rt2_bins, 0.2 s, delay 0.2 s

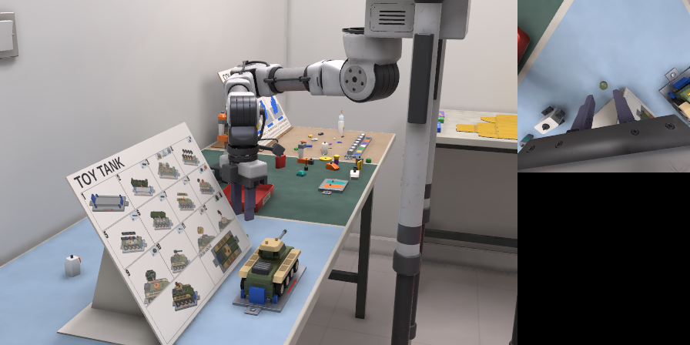R 461 221 65, 0 0 -100, -86 52 0, 34. Base. Camera 5 1373 520, 33 -90 -28, -94 -34 1

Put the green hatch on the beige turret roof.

0 127 128 108 128 128 128 177 128 128 128
